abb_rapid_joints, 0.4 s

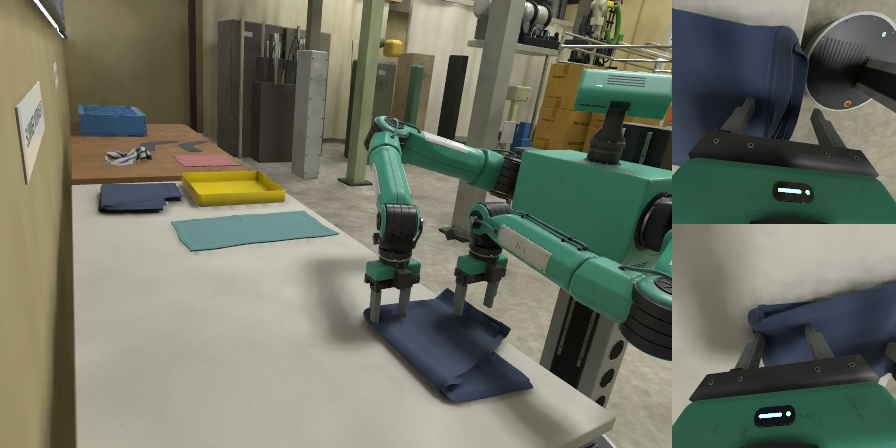R joints 106 19 -115 89 -73 68 -24, 616 -42 26, 0 5 -100, -100 3 0, 60. L joints 84 22 -86 120 86 -94 8, 417 11 37, -1 0 -100, -100 0 1, 84. Torso joints 520. Base. Camera 1168 635 513, -48 -82 -32, -87 48 9
T_ROB_R: MoveAbsJ [105.5,18.8,-115.4,89.3,-73.0,67.7,-24.2], vmax, fine, tool0;
T_ROB_R: g_MoveTo 60.3;
T_ROB_L: MoveAbsJ [84.1,21.6,-86.3,120.2,86.2,-94.1,8.1], vmax, fine, tool0;
T_ROB_L: g_MoveTo 83.8;
Set_torso [520.2];
Set_base [0.0,0.0,0.0];

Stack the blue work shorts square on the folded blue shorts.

T_ROB_R: MoveAbsJ [105.0,18.8,-115.6,89.1,-73.4,67.3,-24.3], vmax, fine, tool0;
T_ROB_L: MoveAbsJ [83.5,21.4,-86.8,120.0,85.3,-93.7,8.2], vmax, fine, tool0;
Set_base [-0.1,0.0,0.0];
